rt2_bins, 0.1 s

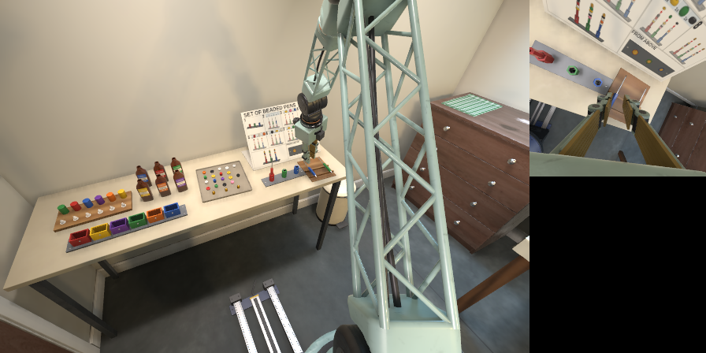R 821 -376 111, 19 -22 -96, 32 -91 28, 28. Camera 57 178 803, 69 -28 -67, -38 -92 0

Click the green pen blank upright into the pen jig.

0 130 115 125 131 141 115 215
